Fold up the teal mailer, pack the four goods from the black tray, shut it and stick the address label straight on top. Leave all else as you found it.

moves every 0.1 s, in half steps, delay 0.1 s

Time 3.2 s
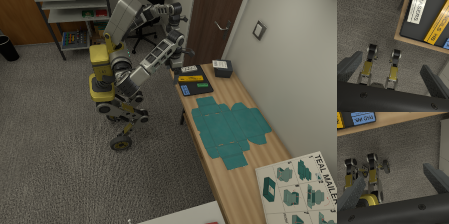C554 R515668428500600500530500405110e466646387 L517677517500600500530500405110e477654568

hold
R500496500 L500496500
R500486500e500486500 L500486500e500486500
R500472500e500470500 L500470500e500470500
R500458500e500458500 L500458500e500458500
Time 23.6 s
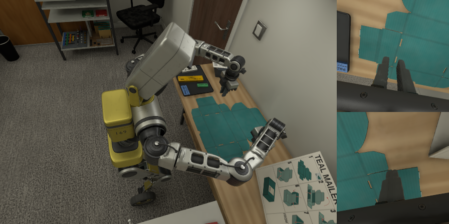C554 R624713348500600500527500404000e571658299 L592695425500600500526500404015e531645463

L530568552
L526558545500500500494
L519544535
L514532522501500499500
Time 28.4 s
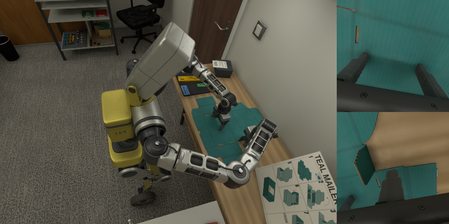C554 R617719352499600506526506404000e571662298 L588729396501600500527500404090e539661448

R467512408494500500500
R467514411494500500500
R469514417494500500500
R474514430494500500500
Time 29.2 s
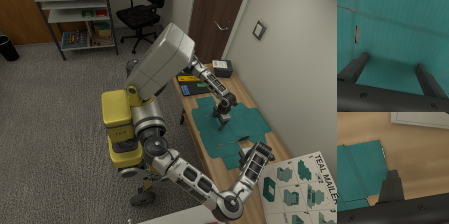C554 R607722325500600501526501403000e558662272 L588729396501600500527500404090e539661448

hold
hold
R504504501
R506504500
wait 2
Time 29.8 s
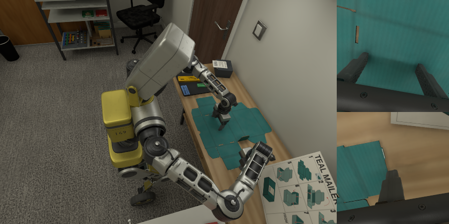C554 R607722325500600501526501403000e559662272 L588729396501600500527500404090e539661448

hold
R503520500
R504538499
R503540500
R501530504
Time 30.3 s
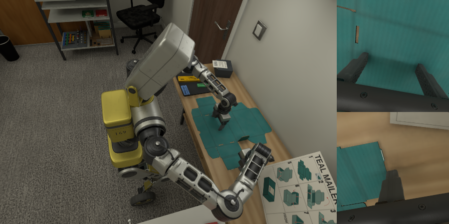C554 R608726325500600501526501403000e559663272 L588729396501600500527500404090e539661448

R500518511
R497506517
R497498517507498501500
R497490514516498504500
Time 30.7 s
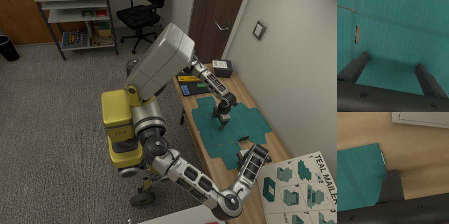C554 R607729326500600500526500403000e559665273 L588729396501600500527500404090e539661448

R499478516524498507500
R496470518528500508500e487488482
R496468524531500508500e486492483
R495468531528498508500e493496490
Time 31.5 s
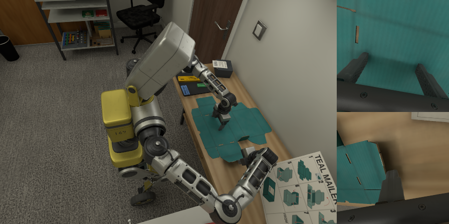C554 R605719334494596526525527407000e557662270 L588729396501600500527500404090e539660448

R485526567493500499500e527508541
R485536558490500499500e524506538
R489540545484500496500e524504541
R492536531477500495500e526504548
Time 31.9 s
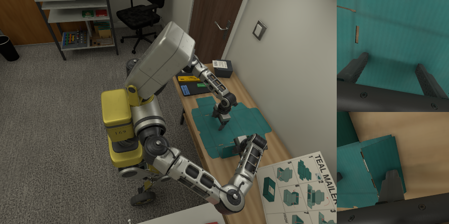C554 R602723348495598521525521406000e562664278 L588729396501600500527500404090e539660447

R497524520473500493500e522498544
R499518510474500495500e519498541
R500516506486498497500
R500510503
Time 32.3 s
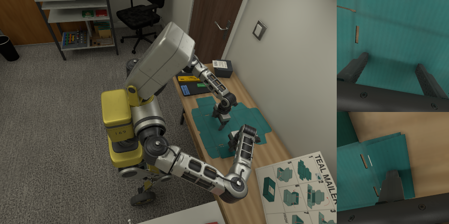C554 R600728351500600502526502403000e567664287 L588729396501600500527500404090e539660447

R504488487
R510462467501500501500
R518452445
R512460436
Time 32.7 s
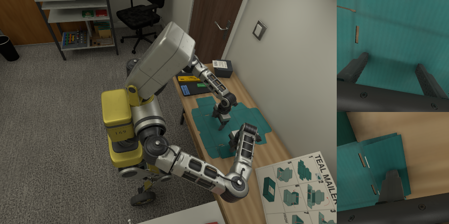C554 R601724348500600500527500404000e567662286 L588729396500600500526500404090e539660447

R477476441
R437490453
R415510470
R415528487e470504462
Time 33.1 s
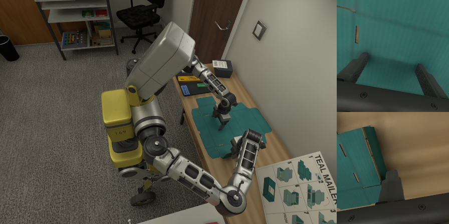C554 R596718336501600501526501404000e560660273 L588729396501600500526500404090e539660447

R438544503e486510483
R468550513e500512500
R486546514
R494532514
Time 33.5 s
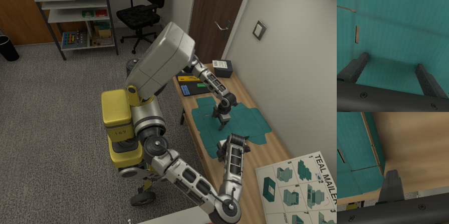C554 R582727336501600501526500404000e556662269 L588729396500600500526500404090e539660447

R497518517
R499506518
R499498516509500503500
R500490511517500505500
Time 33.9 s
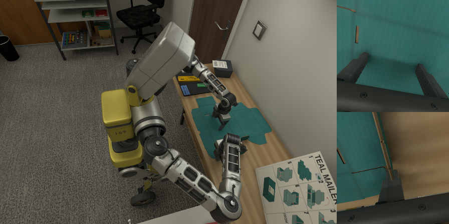C554 R581729338500600500526500403000e558663271 L588729396501600500526500404090e539660447

R500478511524500507500
R500470514527498507500
R497466520530498507500
R496468527530500507500
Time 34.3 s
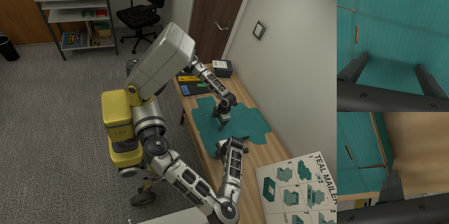C554 R581725339496599513526514404000e554663266 L588729396501600500526500404090e539660448

R493474541520500505500
R488482555
R484500571500498500500
R485514569493500499500
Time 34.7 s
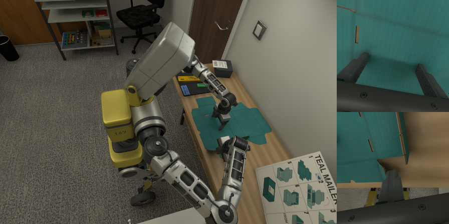C554 R579719346493596527525528407000e554662266 L588729396501600500526500404090e539660448

R486526562491500497500
R488534555493500499500e536508555
R491538541499500501500
R495536528504500501500
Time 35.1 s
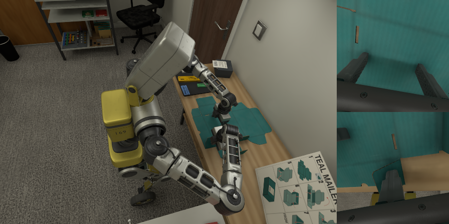C554 R575724360494598521526522406000e563664278 L588729396501600500526500404090e539660447

R499528516
R500518506503500500500
R500518506
R500514503
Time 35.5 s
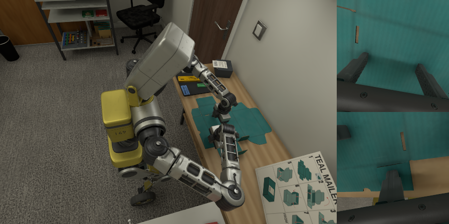C554 R574728363495597523526523406000e564666281 L588729396501600500526500404090e539660448

R504494487494500500500
R510464470486500497500
R514428466477500495500
R514412474474500495500
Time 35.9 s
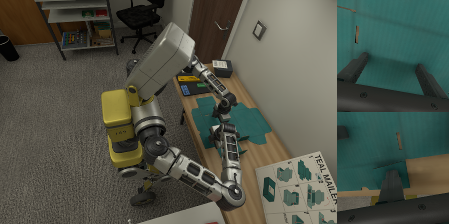C554 R575724360496598518526518405000e564664280 L588729396500600500526500404090e539660448

R508440489482500496500
R504478496
hold
hold
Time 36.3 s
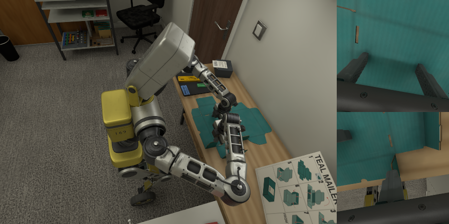C554 R576712357499600505526506404000e565658283 L588729396501600500526500404090e539660447

hold
R506502506 L499520501499500501495
R524500535497500500500e520492539 L501500504
R543500567497500500540e533492575 L503476511500502500460
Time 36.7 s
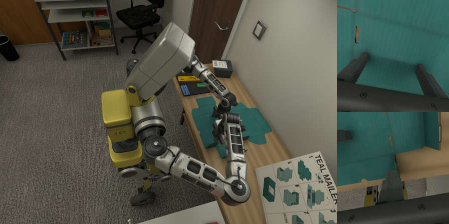C554 R576712357499600506526506404000e566658283 L588729396500600500526500404086e539660448

R550504583497500500540e533498589 L512456537500502500460
R549514579496500499540e526504590 L519454563500500500460
R549536570497500497540e518512585 L526474585500498500460
R543556556497500497540 L528492594500500500484
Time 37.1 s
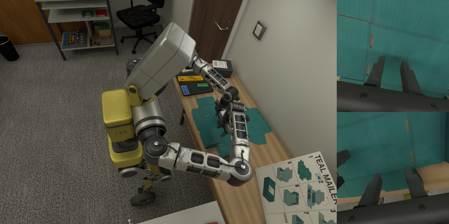C554 R586713373499600503526503403044e572657301 L590722404500600500526500403016e538657452

R526564534499500499517 L528498597
R511562514499500499500 L526500596
R503558503499500499500 L525506586
R501554499 L523516576
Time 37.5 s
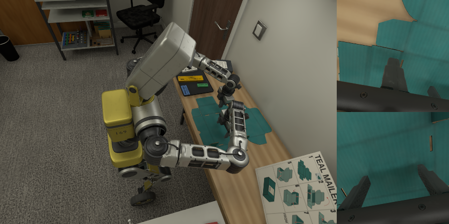C554 R593725381500600501526501403090e573662312 L596721425500600500526500403000e534657460

R501534499 L519528558
R501528499 L516538541e503516497
L513540518e500512494
L507532499
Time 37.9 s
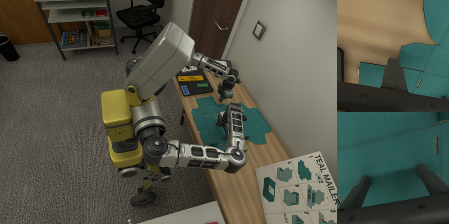C554 R592729381501600500526500403090e573665313 L600726438500600500526500403000e533660461

L506518486
L507508482499500501500
L508496489491500497500
L507486490483500495500
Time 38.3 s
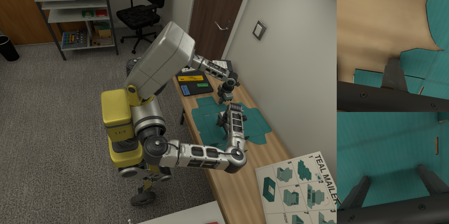C554 R592729381500600500526500403090e573664313 L601730436500600500526500403000e534662459

L506476489477500495500
L506470486473500493500
L508468480472502492500
L510470476473502493500
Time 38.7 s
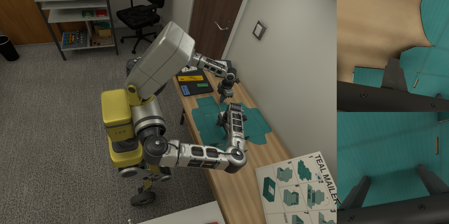C554 R593729381500600500526500403090e573664313 L601725436504599486526486405000e531662464

L514474460482500496500
L518482445
L521500428500502500500
L521516430507500501500e529496450
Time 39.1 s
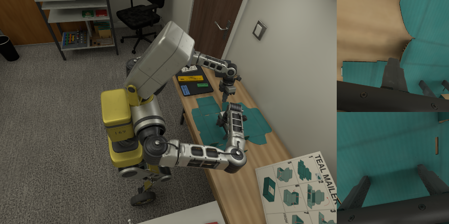C554 R593729381501600500526500403090e573664313 L603719428507596474525473407000e531662464

L519526438509500503500e531498443
L518532445507500501500
L514540457501500501500
L511538472494500500500
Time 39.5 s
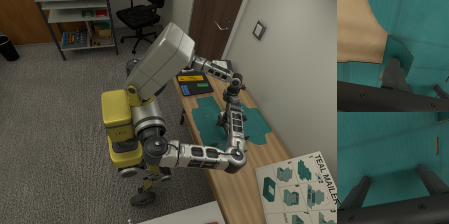C554 R593729381500600500526500403090e573665313 L607723415506598479525478406000e537662453

L508528486
L503520494
L503516497499500499500
L503512500500500500500
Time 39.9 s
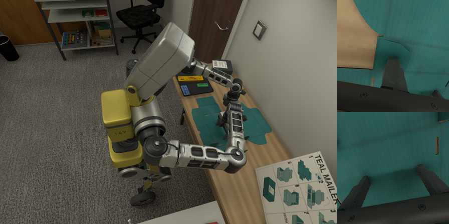C554 R593729381501600500526500403090e573665313 L608728411506597477525476406000e538665450

L499490516506500503500
L493468535514500506500
L488458558520500505500
L479468570520500505500
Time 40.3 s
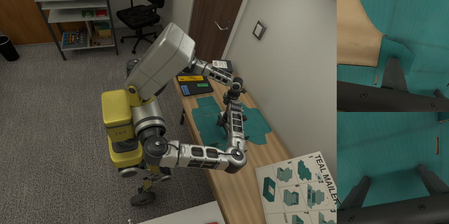C554 R593729381500600500526500403090e573665313 L607724414505598482525481405000e538663451

L461482574514500506500e474472558
L443492573510500504500e460476575
L433500569506500503500e447484583
L427508566506500503500
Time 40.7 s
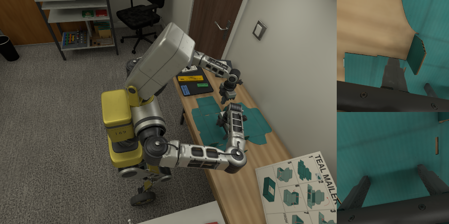C554 R593729381500600500526500403090e573665313 L598719429502600494526493404000e532657463

L427512563506500503500
L427514560506500503500
L433514557506500503500
L442514547504500504500
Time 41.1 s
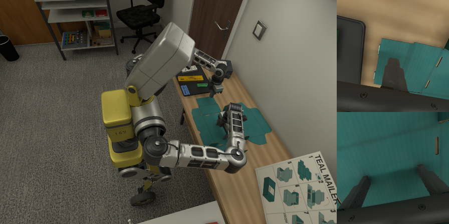C554 R593729381500600500526500403090e573665313 L582721443502600498526498403000e519656479

L466510529
hold
hold
hold
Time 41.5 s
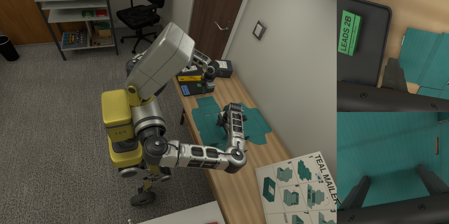C554 R593729381501600500526500403090e573665313 L573722450500600500526500403000e511656485

hold
hold
L507504501
hold
L504504501
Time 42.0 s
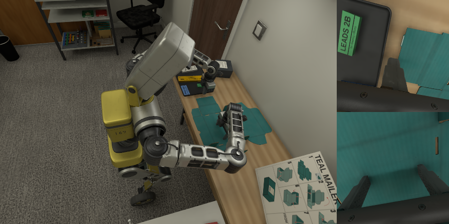C554 R593729381501600500526500403090e573665313 L574722450500600500526500403000e512656484

hold
hold
L504520501
L504536501e504506499
L503540500
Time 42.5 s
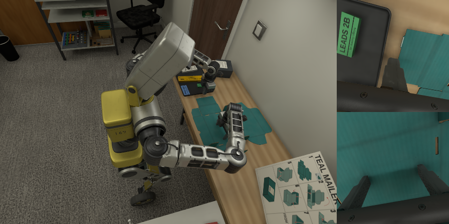C554 R593729381501600500526500403090e573665313 L574724450500600500526500403000e512657484

L503530497
L506518489
L508506483
L506498486493500499500
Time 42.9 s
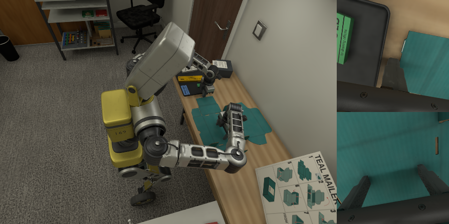C554 R593729381501600500526500403090e573665313 L574730449500600500526500403000e513658483

L507488484483502495500
L507478484476502493500
L507470482472502492500
L508468477469500492500
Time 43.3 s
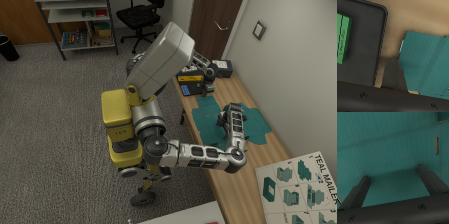C554 R593729381500600500526500403090e573665313 L575727448502600492526492404000e511659485

L511468472470500493500
L514474457480500495500
L518482442
L522502426500502500500
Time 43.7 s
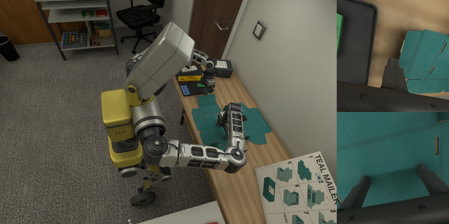C554 R593729381501600500526500403090e573665313 L576720445507597475525474407000e507659488

L522516429506500503500e552496464
L519526435509500503500
L516534443509500503500
L514538457516500504500
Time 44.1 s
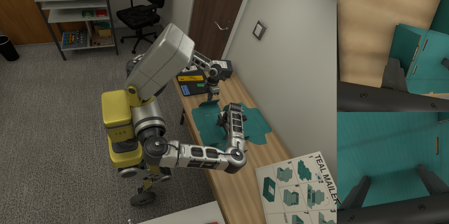C554 R593729381501600500526500403090e573665313 L580721430506597478525477406000e517658481

L511536469521500507500
L508526480526500508500
L506518491526500508500
L503514494516500504500
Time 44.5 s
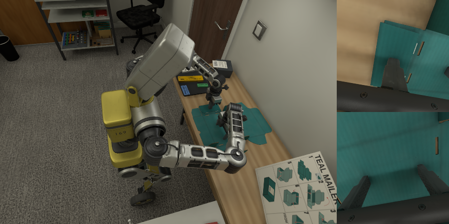C554 R593729381501600500526500403090e573665313 L581728423502600493526493404000e526659472

L501510499
L497486514
L493462533
L488452555e466470540
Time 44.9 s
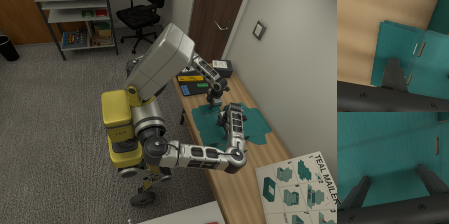C554 R593729381500600500526500403090e573665313 L581727424500600500526500403000e528657469

L479462561e459474541
L451478541e452480546
L421492509
L414506482
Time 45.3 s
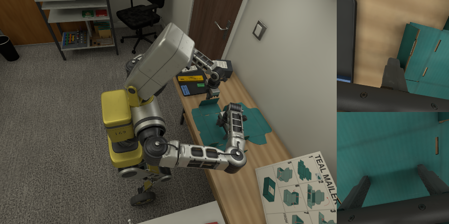C554 R593729381500600500526500403090e573665313 L572718434500600500526500403000e516652481

L419528468
L447544468
L479550473
L497544480
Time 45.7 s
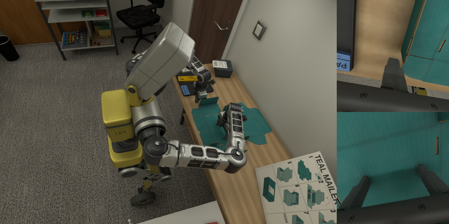C554 R593729381501600500526500403090e573665313 L558723429501600500526500403000e513654483

L504534484
L507520484
L508506483
L507498484490500499500
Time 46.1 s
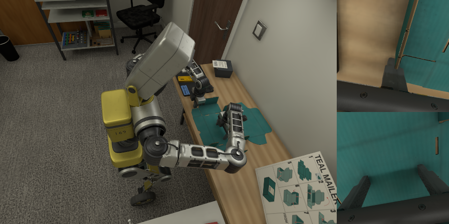C554 R593729381501600500526500403090e573665313 L558730425500600500526500403000e516657481

L506488489482500496500
L506476489476502493500e471494524
L507470487473502493500
L507468482472500492500
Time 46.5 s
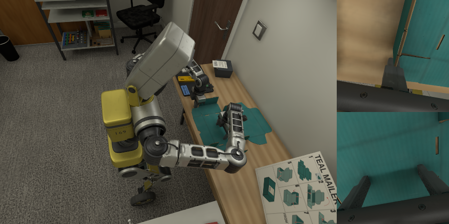C554 R593729381501600500526500403090e573665313 L558727424502600491526491404000e513657484

L510468476472500492500
L514474460480502495500
L518482445
L522500429501500501500
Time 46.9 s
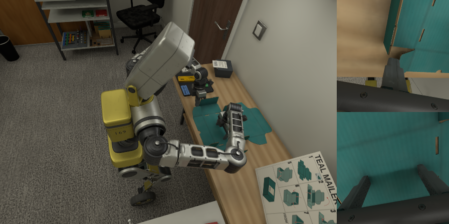C554 R593729381501600500526500403090e573665313 L559720420507596475525474407000e508657487

L521514430506500503500
L519526438509500503500e560498450
L516532446507500501500
L514536460500500500500
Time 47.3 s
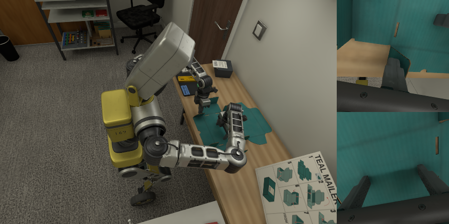C554 R593729381501600500526500403090e573665313 L563722406506597478525477406000e521657477

L510536473494500500500
L506528486494500500500
L504518493
L504518493
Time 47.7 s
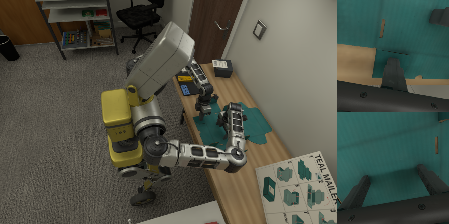C554 R593729381501600500526500403090e573665313 L564728400506597477525476406000e525660473

L503514497500500500500
L499492513506500503500
L495464531513500504500
L496428535523500505500
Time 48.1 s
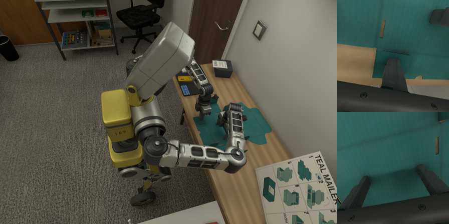C554 R593729381501600500526500403090e573665313 L564727400505598479525479406000e525660472

L500412528527500507500e510432484
L503440514517500505500
L501478507
L503500503501500501500
